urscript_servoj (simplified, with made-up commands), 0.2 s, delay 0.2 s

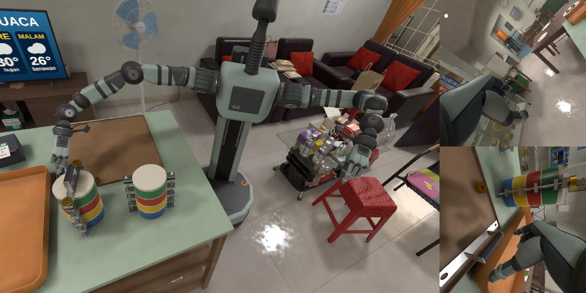R joints 123 66 -14 48 -29 -31 -89, 474 -703 89, 25 -43 -87, 86 50 0, 60, tips 12 -10 103, 12 88 104, 5 37 62, -8 34 55. L joints 139 72 64 105 49 -8 -73, 541 301 316, 32 -15 -94, -85 39 -35, 25, tips 12 -13 104, 13 -65 105, 5 -36 62, -8 -34 55. Torso joints 678. Base. Camera 1028 -146 810, -74 6 -67, -6 99 15
right: servoj([2.1555, 1.1515, -0.2427, 0.8302, -0.5011, -0.5476, -1.5471])
right: rq_move(66)
right: set_thumb([0.012, -0.010, 0.103])
right: set_index([0.012, 0.088, 0.104])
right: set_middle([0.005, 0.037, 0.062])
right: set_ring([-0.008, 0.034, 0.055])
left: servoj([2.4284, 1.2584, 1.1244, 1.8403, 0.8628, -0.1445, -1.2681])
left: rq_move(176)
left: set_thumb([0.012, -0.013, 0.104])
left: set_index([0.013, -0.065, 0.105])
left: set_middle([0.005, -0.036, 0.062])
left: set_ring([-0.008, -0.034, 0.055])
set_torso([0.678])
set_base([0.000, 0.000, 0.0000])

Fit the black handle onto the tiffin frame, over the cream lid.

right: servoj([2.1218, 1.1591, -0.2213, 0.8345, -0.5074, -0.5287, -1.5540])
right: set_index([0.012, 0.089, 0.104])
left: rq_move(177)
left: set_index([0.013, -0.066, 0.106])
set_base([0.000, 0.000, 0.0002])
